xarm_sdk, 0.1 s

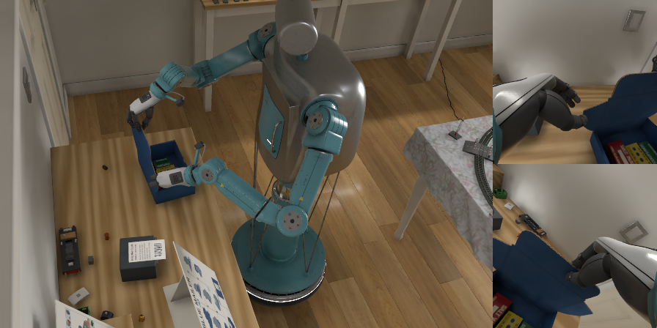R 568 -96 260, 14 2 -99, 98 11 14, 0, tips 15 39 124, 20 52 126, 4 53 125. L 535 106 209, 17 -68 -71, -98 -20 -4, 30, tips 15 -25 124, 21 -69 125, 4 -69 125. Base. Camera 689 1256 1453, -25 -66 -71, -95 29 7
right.set_servo_cartesian([568.1, -95.6, 259.7, 172.1, -0.2, 96.4])
right.set_gripper_position(0)
right.move_thumb(15.3, 38.9, 124.3)
right.move_index(20.4, 51.6, 125.8)
right.move_middle(3.9, 53.0, 124.6)
left.set_servo_cartesian([534.5, 105.6, 208.8, -176.9, -44.8, -80.4])
left.set_gripper_position(263)
left.move_thumb(15.2, -24.5, 124.4)
left.move_index(21.2, -69.2, 125.4)
left.move_middle(3.8, -69.3, 125.3)
base.move(0.0, 0.0, 0.0)

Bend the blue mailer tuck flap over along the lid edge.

right.set_servo_cartesian([561.7, -96.9, 256.1, 162.6, 0.1, 96.4])
right.move_thumb(18.4, 65.3, 111.6)
right.move_index(19.0, 30.1, 115.8)
right.move_middle(5.0, 45.0, 120.2)
left.set_servo_cartesian([534.3, 105.3, 208.9, -176.9, -44.8, -80.4])
left.set_gripper_position(267)
left.move_thumb(15.4, -24.2, 124.4)
left.move_index(21.2, -69.4, 125.5)
left.move_middle(3.8, -69.5, 125.3)
